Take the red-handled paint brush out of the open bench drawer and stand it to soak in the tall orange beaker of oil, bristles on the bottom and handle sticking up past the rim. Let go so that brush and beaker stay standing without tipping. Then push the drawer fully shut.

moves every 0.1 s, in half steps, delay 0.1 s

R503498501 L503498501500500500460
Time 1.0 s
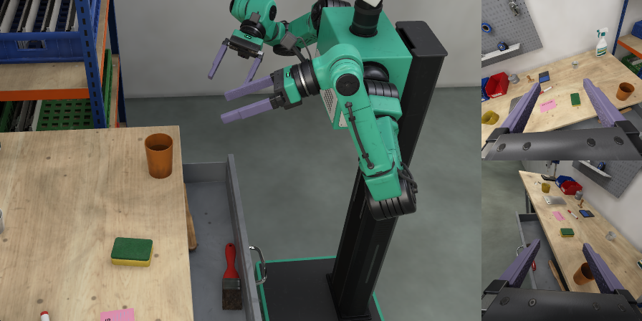C542 R497713562462544419407484534080e545735658 L496671480410544499506514599080e581705459

L502510504499502498500
L499528509495506493500
L498554516491512489500
L498578520489518483500
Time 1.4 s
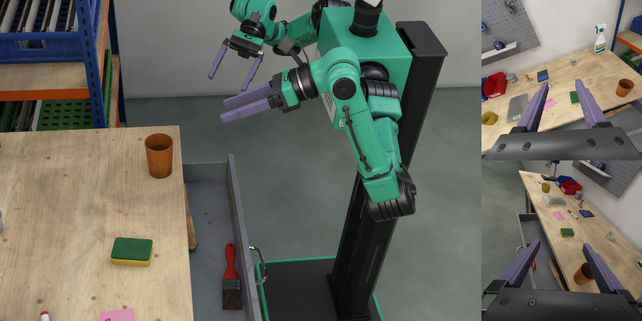C542 R497713561462544419407484534080e544735658 L496675481412547501510516598040e581707459

L494596522487522479500
L495602524486524476500
L495604526486524476500
L497604525486524476500
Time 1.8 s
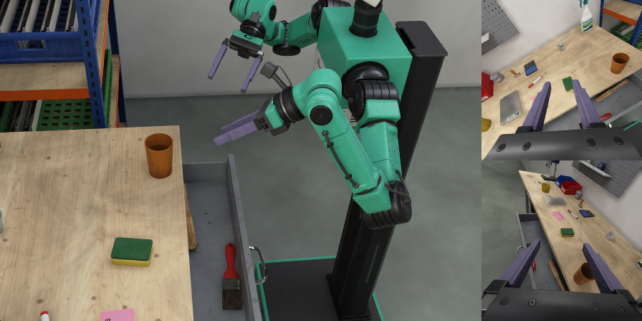C542 R497713561462544419407484534080e544735658 L494696485421561509529523593040e582716462

L497604525486524476500
L497604525486524476500
L497604525485524478500
L499604524485524478500
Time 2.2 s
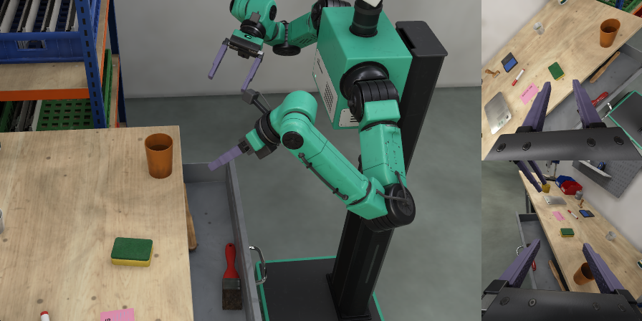C542 R497713561462544419407484534080e544735658 L493720490435575515549526583040e584720464

L503604523485524478500
L505602522485524478500
L506602521485524478500
L508600520485524478500
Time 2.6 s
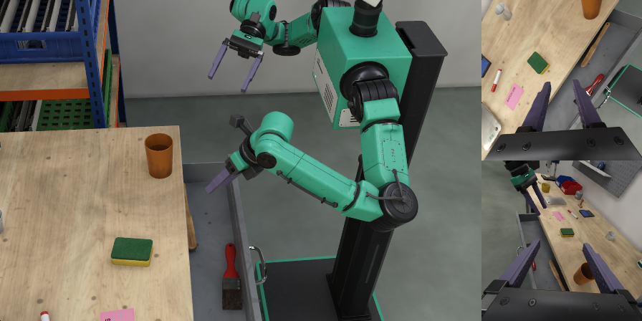C542 R497713561462544419407484534080e544735658 L493743495452586516567525569040e585719463

L510598520485524478500
L510598520485524478500e464518508
L510598520485524478500e461540520
L513596521485524478500
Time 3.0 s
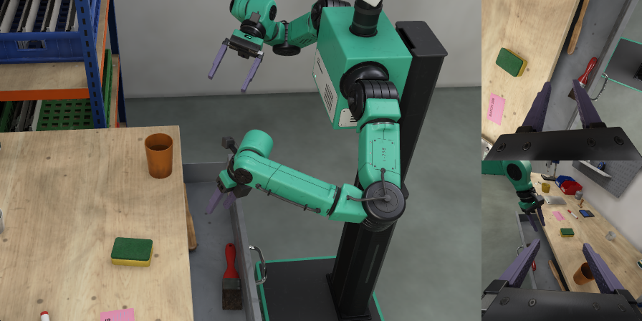C542 R497713561462544419407484534080e544735658 L494765499470594512583520553040e579718463

L513594521485524478500
L510592520483524479500
L510592520483524479500
L510590520483522479500
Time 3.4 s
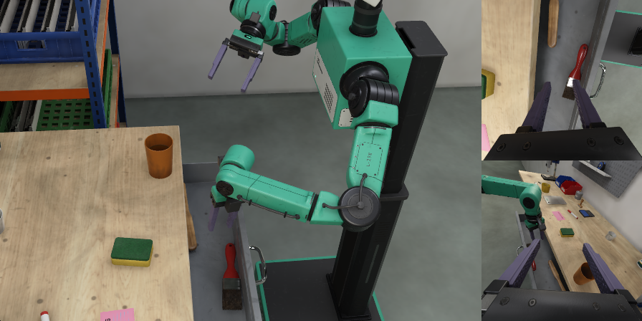C542 R497713562462544419407484534080e544735658 L496786503487599504593511535040e570727469

L510588520483522479500
L513586521483522479500
L512580519485522480500
L509568516487518484500
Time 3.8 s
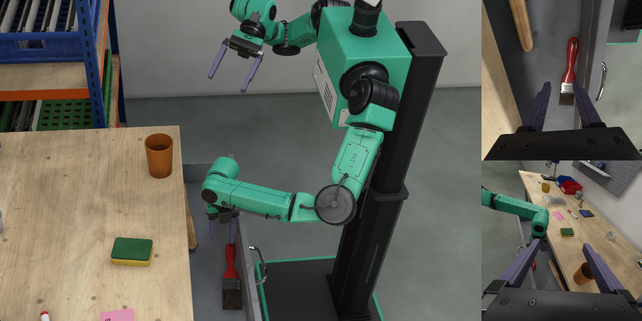C542 R497713562462544419407484534080e544735658 L498806507504600492598498518040e561734478

L507552512488514487500e475520540
L507534508493510492500
L507518506496506495500
hold
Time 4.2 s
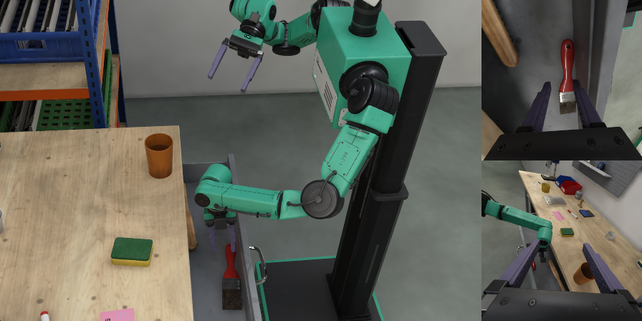C542 R497713562462544419407484534080e544735658 L500817510512598484599489508040e555739486

L502500499
hold
hold
hold
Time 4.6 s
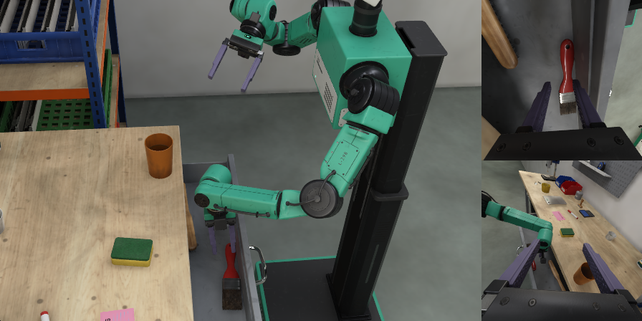C542 R497713562462544419407484534080e544735658 L500817510512598483599489508040e555739487

hold
L503498501
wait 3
L506508498500498500500
L508520494500496500500
L508528493501494502500
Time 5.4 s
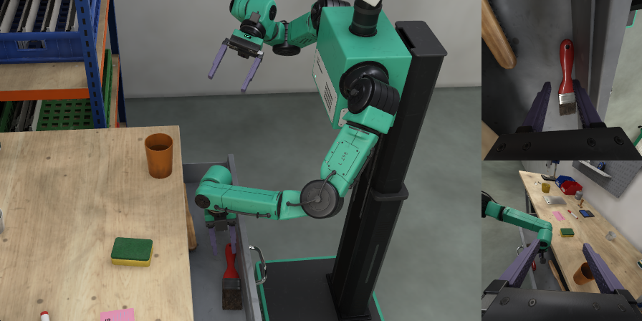C542 R497713562462544419407484534080e544735658 L500818509512598484599489509040e555739487

L510530492501494502500
L508528493
L508524493500498500500
L507520495
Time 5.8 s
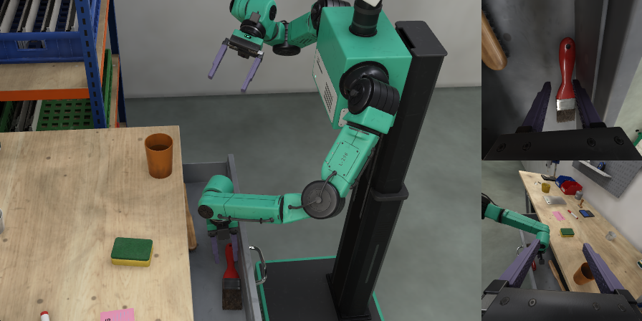C542 R497713562462544419407484534080e544735658 L502825508512598484599490512040e556740488

L504514498
L504508498
L502504499
L498502501
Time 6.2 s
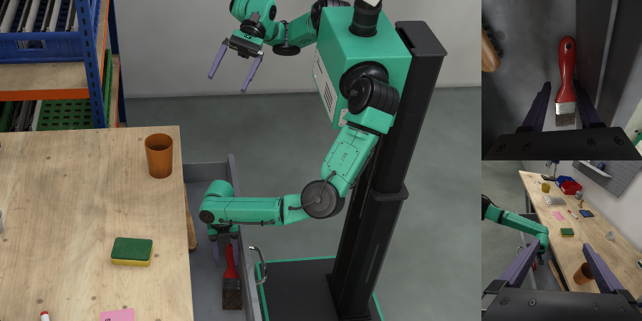C542 R497713562462544419407484534080e544735658 L502828507513598484599489513040e556741489

L494500500
L491498499
L491498499
hold
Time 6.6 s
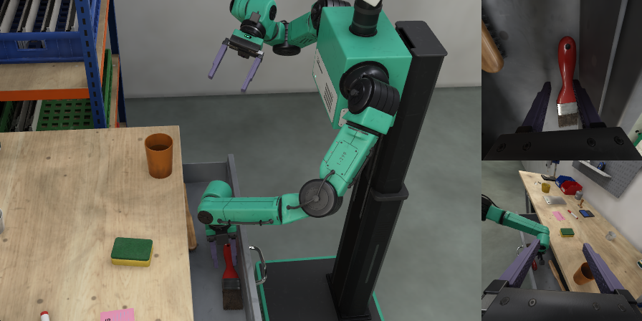C542 R497713562462544419407484534080e544735658 L501828507513598484599489513040e555741490

hold
L502498499
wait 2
L504500500
L506502500
L506506500
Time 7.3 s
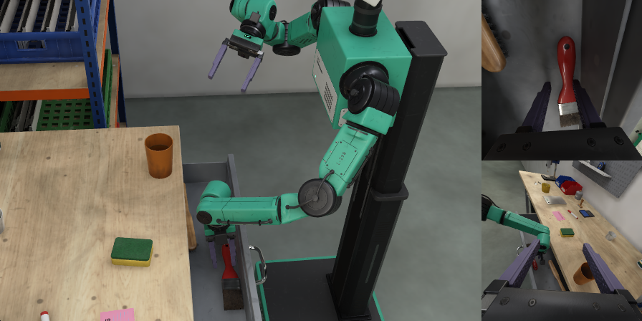C542 R497713562462544419407484534080e544735658 L500828507512598484599490513040e554741490

L506508498
L506510498
L506512498498498501460
hold
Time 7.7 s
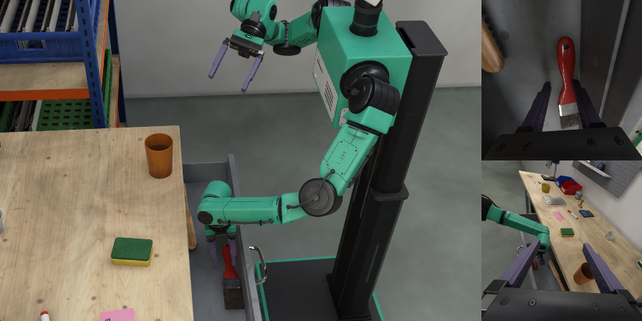C542 R497713562462544419407484534080e545735658 L501828507512598485599489513040e554741490

L506512498500500500500
hold
hold
hold
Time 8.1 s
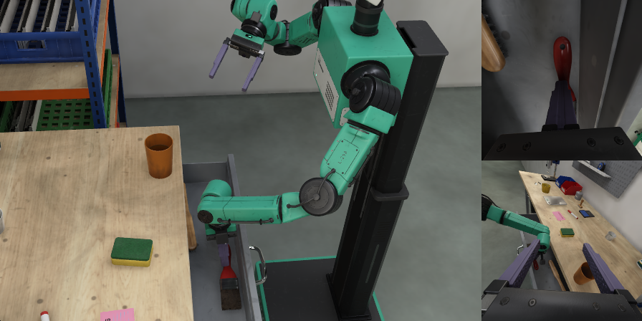C542 R498713562462544419407484534080e544735658 L501828507512598484599490513000e554740490

hold
hold
L506504498
L505492502498500501540
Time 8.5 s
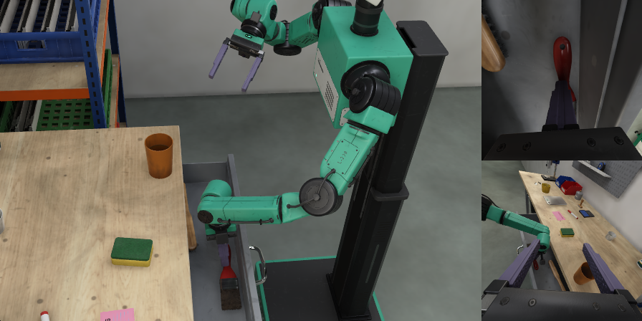C542 R497713562462544419407484534080e544735658 L501828507513598485599490513000e554740490

L501484513499500503540
R504498500 L498480527500502504538
L500484537500502504500
L498490538
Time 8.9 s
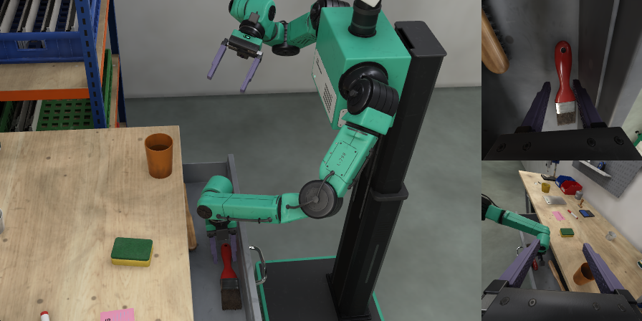C542 R496713561462544419407484534080e544735658 L501825510511598484599491513041e555740489

L496494528499500503500
L497498519e489498505
Le492496501
hold
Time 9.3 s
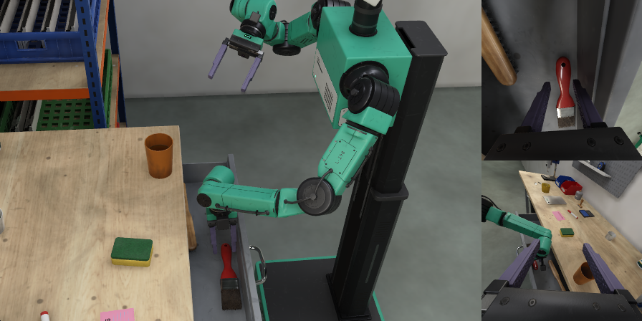C542 R497713562462544419407484534080e544735658 L500824516509598483599493512041e553741491

hold
hold
L504504498
L506510498
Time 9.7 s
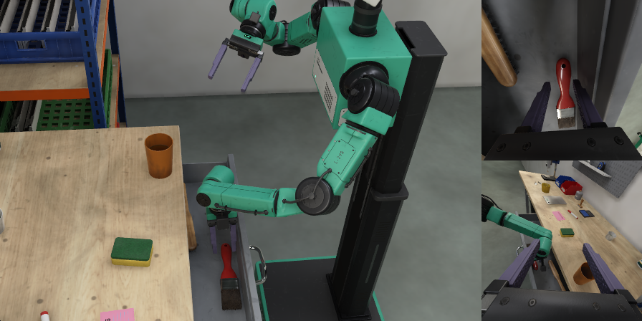C542 R497713562462544419407484534080e544735658 L500824516509598483599493512041e553741491

L505516496
L507518495
L507518495
L503518497
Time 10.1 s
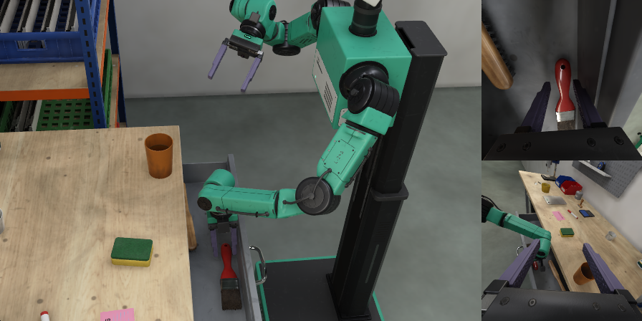C542 R497713562462544419407484534080e544735658 L501827516509598483599493512041e553741492

L501514497
L502508499
hold
L503500501501500502460
